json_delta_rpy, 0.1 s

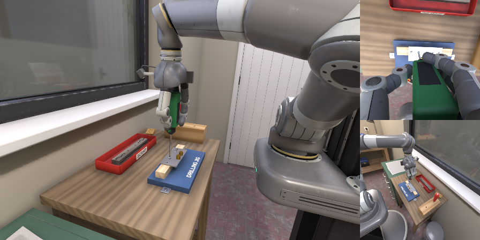R 435 106 1030, 1 -9 -100, 1 -100 9, 36, tips 0 -24 174, 30 13 175, 0 35 178, -30 15 176. Camera 242 616 1200, 29 -91 -29, -95 -32 5

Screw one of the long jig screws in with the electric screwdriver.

{"arm": {"grip": 0.14}}
